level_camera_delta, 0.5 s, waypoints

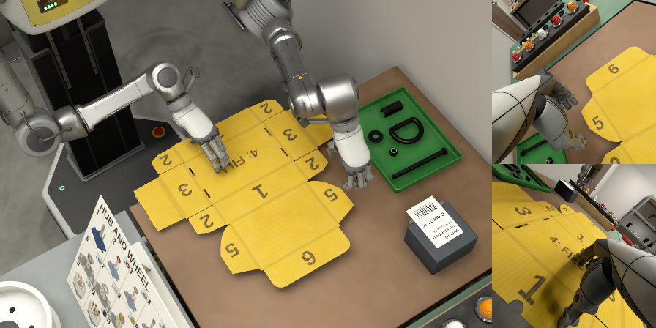R -180 1634 1074, 7 99 -13, 66 -14 -74, 104, tips 9 -11 133, 25 113 135, 7 113 135, -11 113 132. L 139 1499 923, -14 96 24, -50 -27 82, 60, tips 12 -13 134, 25 -89 136, 6 -89 135, -11 -89 131. Base. Camera 1646, -4 85 53, 100 5 0

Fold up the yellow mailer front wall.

R499510500477500486500t500501501i500499501m500500500r500500500 L517540468504500502499t500500500m500500500r500500500 B500500500
